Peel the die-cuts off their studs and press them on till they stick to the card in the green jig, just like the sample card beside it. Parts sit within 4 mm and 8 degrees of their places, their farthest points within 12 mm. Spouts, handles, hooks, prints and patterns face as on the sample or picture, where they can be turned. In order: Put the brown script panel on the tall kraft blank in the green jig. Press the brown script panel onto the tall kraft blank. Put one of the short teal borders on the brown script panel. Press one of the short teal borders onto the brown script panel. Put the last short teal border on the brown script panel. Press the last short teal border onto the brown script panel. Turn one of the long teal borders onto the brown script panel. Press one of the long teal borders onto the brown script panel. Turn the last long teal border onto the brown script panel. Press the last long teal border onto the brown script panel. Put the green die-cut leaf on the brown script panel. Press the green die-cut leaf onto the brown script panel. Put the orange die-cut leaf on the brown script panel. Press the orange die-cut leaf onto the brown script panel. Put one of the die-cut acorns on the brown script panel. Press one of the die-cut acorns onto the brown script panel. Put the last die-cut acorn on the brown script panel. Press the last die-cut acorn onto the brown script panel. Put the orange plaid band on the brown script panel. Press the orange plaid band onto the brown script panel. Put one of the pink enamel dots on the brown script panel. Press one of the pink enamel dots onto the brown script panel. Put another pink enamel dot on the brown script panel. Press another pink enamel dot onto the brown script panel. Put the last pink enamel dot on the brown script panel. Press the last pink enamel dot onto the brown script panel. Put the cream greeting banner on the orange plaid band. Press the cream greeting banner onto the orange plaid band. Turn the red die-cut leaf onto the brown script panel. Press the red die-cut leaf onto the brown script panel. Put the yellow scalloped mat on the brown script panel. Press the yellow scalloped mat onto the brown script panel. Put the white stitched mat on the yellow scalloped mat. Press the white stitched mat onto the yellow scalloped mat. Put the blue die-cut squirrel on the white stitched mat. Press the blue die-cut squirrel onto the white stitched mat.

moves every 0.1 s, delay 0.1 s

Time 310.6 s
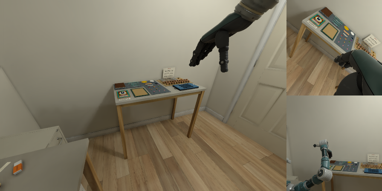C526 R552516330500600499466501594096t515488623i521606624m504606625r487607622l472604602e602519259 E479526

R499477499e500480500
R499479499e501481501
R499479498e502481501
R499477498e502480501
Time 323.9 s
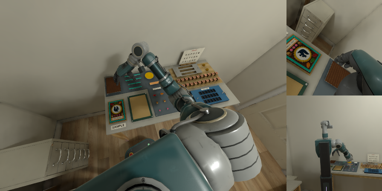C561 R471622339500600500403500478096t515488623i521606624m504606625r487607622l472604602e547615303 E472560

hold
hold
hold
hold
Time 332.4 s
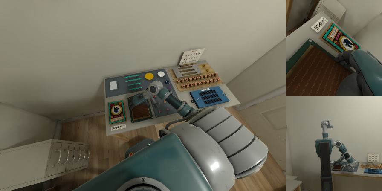C561 R489663314497600499402496478096t515478618i522605623m503605623r487604620l472611598e574623269 E472560

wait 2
Rt500501500r500499500l500501500
Rt500499500i500499500m500499500r500500501
Ri500501499m500501500r500501500
Rt498498499i500502499m500502500r500502500l500502499
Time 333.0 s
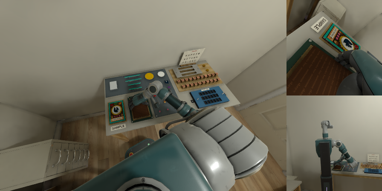C561 R489663314497600499403497478096t516478617i522605623m503605623r487605620l472611597e574623269 E472560

Rt500498498i500504498m500503500r500503499l500503498
Rt501496497i500506497m500505500r500505499l500504496
Rt498496497i500509495m500510496r500511495l500505496
Rt500499499i499507497m501511494r501511494l500503497
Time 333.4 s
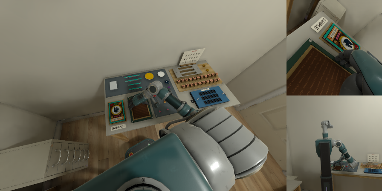C561 R489663314497600499403497478096t516474615i522610620m503609623r487609620l472614595e573623269 E472560

R500499499t500502501i499505498m501508496l499502498
R500497499t501503502
R509495500500500498500i500502499l499501499
R525495503501500495500
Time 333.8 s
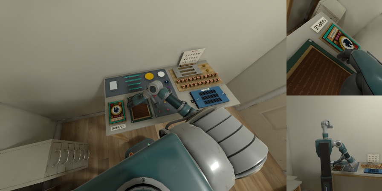C561 R489663314497600499403497478096t515475616i521617617m504619618r488619614l472614595e574623269 E472560

R536496505502500494500m500499500
R537498506502500494500
R530499504501500494500
R522500503501500495500
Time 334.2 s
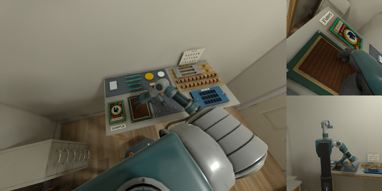C561 R503661316504600501403505478096t515475616i521618617m504618618r488619614l472613596e581618269 E472560

R513503501
R506507500e501501496
R501508499
hold
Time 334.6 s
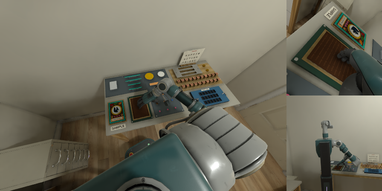C561 R508663317508600502403508478096t515475616i521618617m504618618r488619614l472613596e585615268 E472560

Rm500500501
R500504499500500498500
hold
R499502499
R498493500500500499500
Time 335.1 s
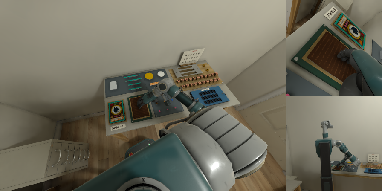C561 R508663317506600502403506478096t515475616i521618617m504619617r488619614l472613596e584615268 E472560

R497484503499500501500
R494482509498500506500
R492488513498500510500
R492495513498500511500
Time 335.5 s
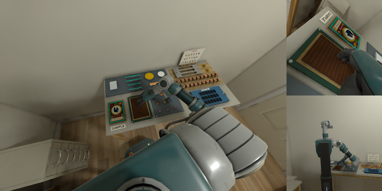C561 R506658319501600500403501478096t515475616i521618617m504618618r488619614l472613596e585615269 E472560

R493498510498500510500
R496500505
hold
hold
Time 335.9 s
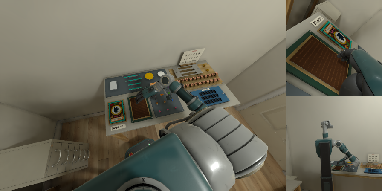C561 R504657323490599498403490478096t515475616i521618617m504618618r488619614l472613596e582616270 E472560

R500499499500500500500
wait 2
R499500499t500501500i500499501m500499500
Rt500503502i498497503m500483502r500491503
Rt500507504i496492505m500447492r500457502l501480510
Rt502509506i495489506m501433469r501428478l504445506
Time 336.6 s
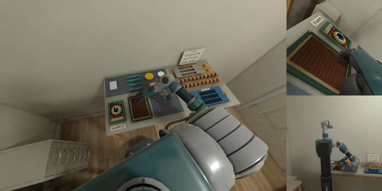C561 R504657323490599498403490478096t515476617i521617618m504614619r488617615l472613596e582616270 E472560

Rt501509505i496491504m502448457r502437457l507428478
Rt500506503m502477469r502465456l505449455
Rr501491475l503480462
Rm500498494r501498488l500499481
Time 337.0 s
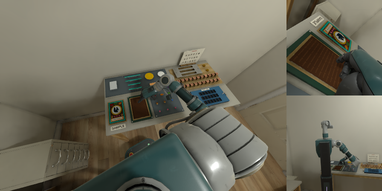C561 R504657323490599498403490478077t516485622i516607623m505547585r489544585l478546591e582616270 E472560

Rm500499495
Rr500501497l500501497
Rr500500498
R499499500500502500500t500505501i500488502r500500499l501500499
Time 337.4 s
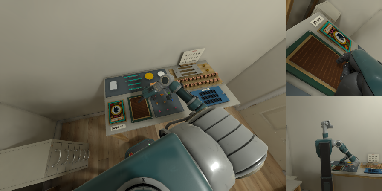C561 R504657323490599498403490478073t516487623i515606623m506544575r490540567l478539561e582616270 E472560

R497498502500505500500t500511502i500483500
R495498505500509500500t500511501i500483496
R493498508500514500500t500511500i500487488
R492499510500517500500t500510494i501488484
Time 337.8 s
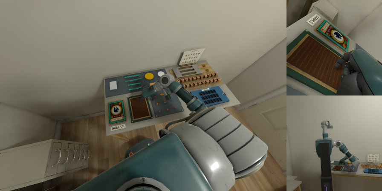C561 R503657324490599498402490484055t516497625i515589623m506543574r490540566l479539560e582617270 E472560

R491499510501518500500t499512488i501490488
R491500511501519500500t500512483i501490494
R491500511500519500500t501510487i501491499e488511489
R491499511500518500500t501512493i501489500
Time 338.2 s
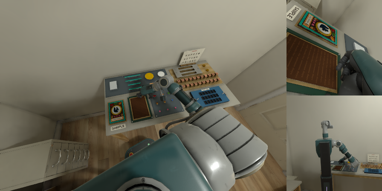C561 R500657329490599501401489508032t515512614i516575608m506543574r490540566l479539560e579620267 E472560

R490499511501518500500t501511498i501495500
R491499511501518500500t501512499i501495500
R491500511501519500500
R491499511500519500500t501500500i500499499
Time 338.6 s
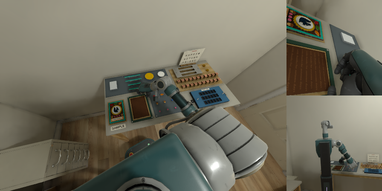C561 R497657334490599503405489530016t517524607i517566608m506543574r490540566l479539560e573624263 E472560

R490500510500518500500t499496499i500496498m500500498r500500498l500500499
R490499511500518500500t500499500i499500500m500501500r500501500l500499500
R491499511501518500500t500499500m500500501l500499500
R491499511501519500500t500503500i500499500m500500499r500500499l500500499
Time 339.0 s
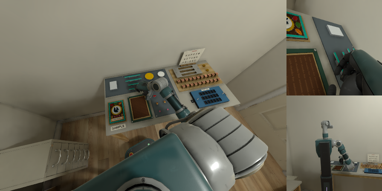C561 R493657339491599505416489553012t517526606i518563607m506543573r490540565l479539559e565629261 E472560

R491500510501519499500t500503500i500500501m500500501r500500501l500501500
R490500511500518499500t500502499i500498499m500501500r500499500
R491499511500518500500t500501500i500501500m500500501r500500501l500500501
R491499511500518500500t500501500e476506499
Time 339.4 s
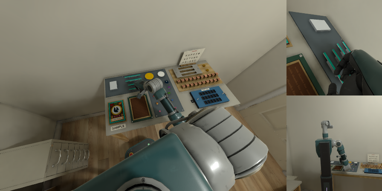C561 R490657344493599508435490575009t517529606i518563608m506544574r490540566l479539559e554633258 E472560

R491499511501519500500e482503504
R491500511501518499500e486501508
R491500511501518500500e486501509
R490500511500518500500e486500511
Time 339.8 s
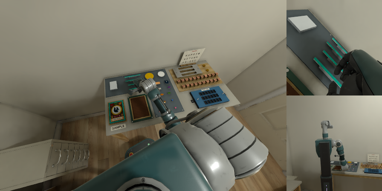C561 R487657349495599509456489589009t517530606i518564608m506544574r490540566l478539560e546635259 E472560

R491501510500517500500e487500512
R492505509500515500500e490499512
R494510507500513500500e496499511
R496513505501509499500e502498510
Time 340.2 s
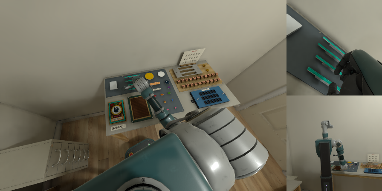C561 R484658354497599510478490597009t517530606i518564608m506544574r490540566l478539560e541635264 E472560

R498513502e506498508
R499510499500501500500e507498504
R500505499e504499502
Re502499501
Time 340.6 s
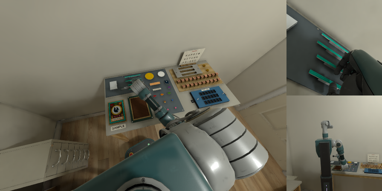C561 R483663356499599510486489599009t517530606i518564608m506544574r490540566l478539560e542634267 E472560

hold
hold
R500502498
R501504498
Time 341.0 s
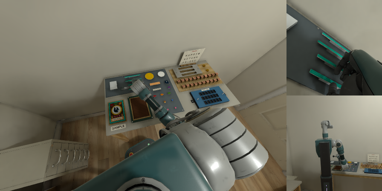C561 R483663356498599510486490599009t517530606i518564608m506544574r490540566l478539560e543634267 E472560

R502505498
R501504499
hold
hold
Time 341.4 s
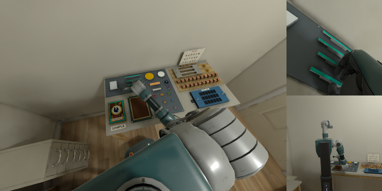C561 R483665356498599510486490599009t517530606i518564608m506544574r490540566l478539560e543634266 E472560

hold
Rt500502500i500498500
Rt500505500i500495500
hold
Ri500495500
Ri500495500
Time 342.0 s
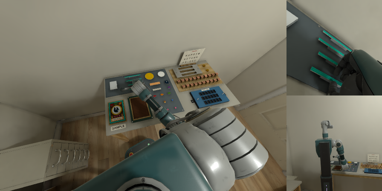C561 R483665356498599510486490599003t517534606i518560608m506543574r490540566l478539560e543634266 E472560

Rt500501500i500495500
Rt500497500i500495500
Ri501495500
Rt500501499i500498499r500500499l501500499
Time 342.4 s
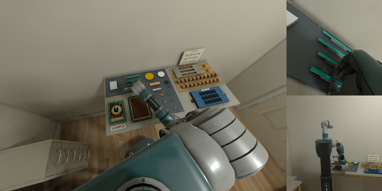C561 R483665356498599510486490599000t517535606i519555608m506543574r490540566l478539560e543634266 E472560

Rt501504499m500500497r500500497l501500497
Ri501498498
Rm500500497r500500497
Rt500503499m500500497r500500497l500501498
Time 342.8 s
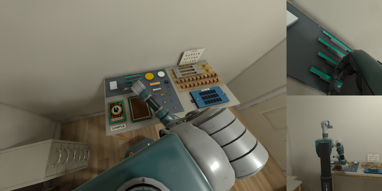C561 R483665356498599510486490599000t517535606i519554608m506543572r490540564l479539558e543634266 E472560

R500498499i500497499m500500497
R500495499m500500497r500501498l500501498
R500492499
R499490499
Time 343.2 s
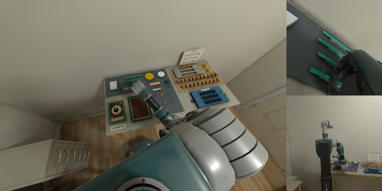C561 R483665356498599510486490599000t517535606i519554608m506544568r490540561l479540555e543634266 E472560

R499493499
hold
R500499499
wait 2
R502497487
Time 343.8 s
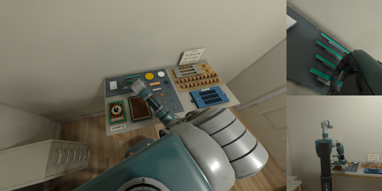C561 R483662356498599510486490599000t517535606i519554608m506543567r490541561l479540555e543634267 E472560

R505495473
R508495458499500500500
R511497451
R511499447
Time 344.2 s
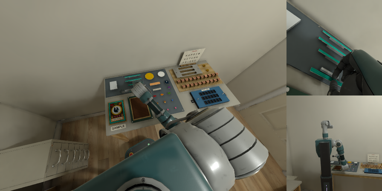C561 R485661347498599510486490599000t517535606i519554608m506543567r490541561l479540555e546635260 E472560

R512500447499501499500e521497460
R511500447498501499500
R511500447
R511500447498500500500
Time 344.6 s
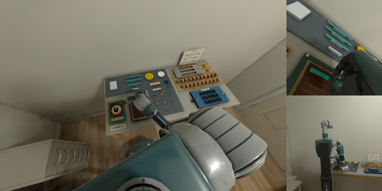C561 R489660329498600509487491599000t517535606i519554608m506543567r490541561l479540555e554634244 E472560

R511501447
R511503452
R509507458499500500500e518482466
R506511471e514486478
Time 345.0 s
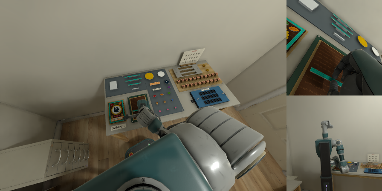C561 R494661306498600507487493599000t517535606i519554608m506543567r490541561l479540555e561628226 E472560

R503513482499501499500e509491487
R501512492e504495494
R500509497499500500500e501498498
R499506500
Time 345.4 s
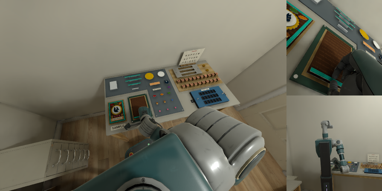C561 R495665297499600506488494599000t517535606i519554608m506543567r490541560l479540555e565624219 E472560

hold
hold
R499500500i500498499
R499500500500500499500t500501500i500499500
R499499500t500499500i500501500
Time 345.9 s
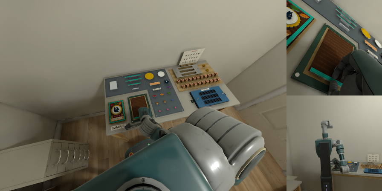C561 R496667297498600505488495599000t517535606i519554608m506543567r490541560l479540555e565624219 E472560

Rt500498500
R499496500t500497500i500503500
R499494499t500493500i499509500m500500502r500500502l500500502
R500494494495500499500t501495500i499509499m500501503l500499503
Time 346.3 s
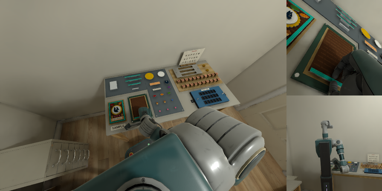C561 R496666297499600505488495599001t517533606i519555608m506543567r490541560l479540555e565624219 E472560

R500497488490500499500t500499500m500500505l500499504e502503510
R500499488489500499500m500500505r500500502e503504512
R501502491491500499500t500501500
R500506495495500499500r499500502l500500501
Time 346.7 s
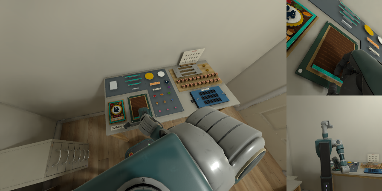C561 R496664293500600495488505599009t517530606i518564608m506543572r491541563l478539558e565625221 E472560

R499509498r499500502
R499507499
hold
Ri499501502
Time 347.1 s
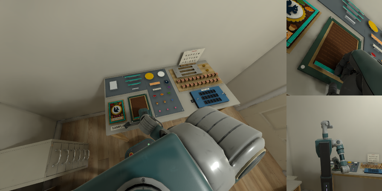C561 R496666292500600492488508599008t517530606i518563606m506543574r490541565l478539559e565625222 E472560

hold
Ri499501503
R500501498
R500495498i499502503
R498491505i499502503
R495487518501500500500i500500501
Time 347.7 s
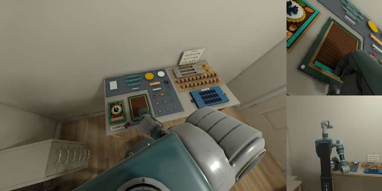C561 R496666292500600492488508599008t517530606i518563608m506544574r490541565l478539559e565625222 E472560

R491488533502500500500i500499499
R489493544503500500500
R488497551504500500500e484514541
R488499552504499501500i500500499e485511542
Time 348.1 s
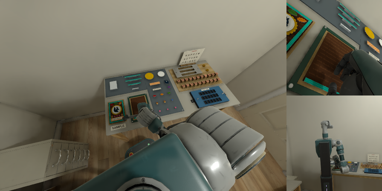C561 R494661303500600494488506599009t517530606i517564609m506544574r490541565l478539559e559630231 E472560

R488499552504499501500e485509541
R488500551504500501500e483507539
R488500551505500501500
R488500552505500501500
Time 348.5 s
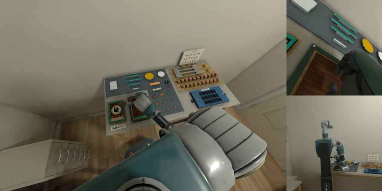C561 R489661324500600499487501599009t517530606i518564608m506544574r490541565l478539559e553634247 E472560

R488499551505500500500
R488499551505500500500
R488499549504499501500
R489500548504499501500
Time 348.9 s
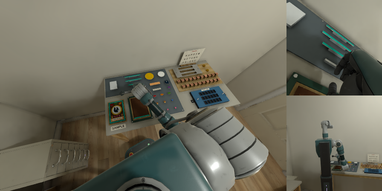C561 R486661343499600504487496599009t517530606i518564608m506544574r490541565l478539559e546635262 E472560

R491502542504500501500
R492505534504500501500
R494507522
R497508511
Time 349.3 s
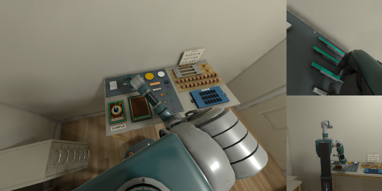C561 R481662363498600509486491599009t517530606i518564608m506544574r490541565l478539559e540633273 E472560

R499507503
R500504499
hold
hold
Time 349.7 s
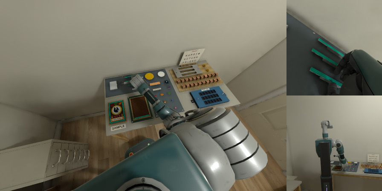C561 R481665367498599510486490598009t517530606i518564608m506544574r490541565l478539559e539632275 E472560

hold
R500500498t500505500i501495500
hold
R500500498501500499500i500495500
R499500499i500495500
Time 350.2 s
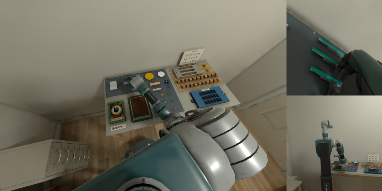C561 R481666366498599510486490598004t517533606i518560608m506544574r490541565l478539559e539632274 E472560

Rt500501500i500495500
Rt500501500i501495500
Rt500497500i501495500
Rt500500499i500499499
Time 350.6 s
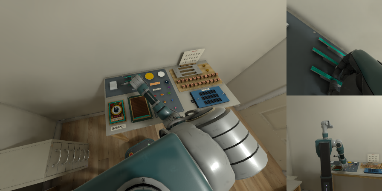C561 R481666366498599511486489598000t517535606i519555608m507544574r490541565l478539559e539632274 E472560

Ri500498498m500500497r500500498l501500498
Rt500503499i500498498r500500497
Rm500500497l501500497
R500499499t501503499m500500497r500500497
R500497499m500500497l500500498
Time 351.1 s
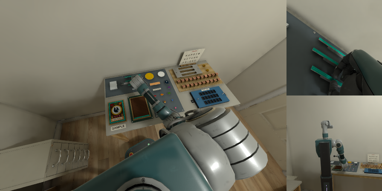C561 R481666366498599511486489598000t517535606i519554608m507544571r490541563l479539557e539632274 E472560

R500495499m500500497r500501498l500501498
R500492499t500503499r500501498
R500490499e503498505
R499492499
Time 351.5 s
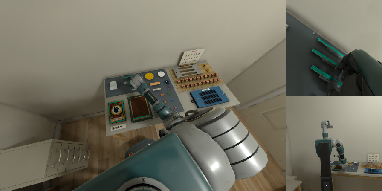C561 R481664366498599511486489598000t518535606i519554608m507544568r490541560l478540555e539632275 E472560

hold
hold
hold
R503497485499500500500
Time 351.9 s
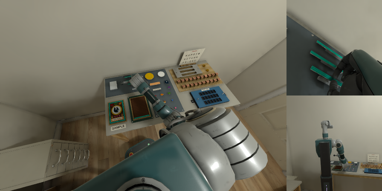C561 R481662366498599511486489598000t517535606i519554608m507544567r490541560l478540555e539632276 E472560

R507494470498499501500
R510494454
R512497448498498499500
R511502446498498499500
